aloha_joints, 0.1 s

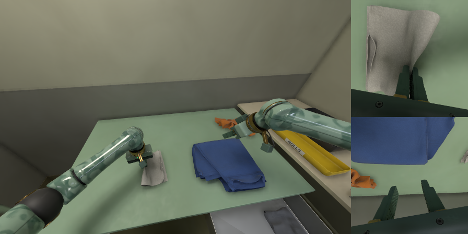R joints 66 75 -63 125 89 -76 51, 471 -303 1028, 49 19 -85, -37 93 0, 44. L joints 51 19 -57 85 88 -116 97, 485 100 846, 0 -6 -100, -12 99 -6, 4. Torso joints 357. Base. Head -8 38. Camera 145 -12 1406, 78 -11 -62, -14 -99 0
[0.899, 0.338, -1.003, 1.491, 1.538, -2.033, 1.689, 0.03, 1.149, 1.316, -1.093, 2.188, 1.551, -1.322, 0.888, 0.40, 0.357, 0.000, 0.000, 0.000, -0.140, 0.664]

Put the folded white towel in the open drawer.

[0.939, 0.329, -1.020, 1.509, 1.594, -2.095, 1.724, 0.04, 1.148, 1.316, -1.093, 2.187, 1.550, -1.322, 0.888, 0.40, 0.357, 0.000, 0.000, 0.001, -0.140, 0.664]
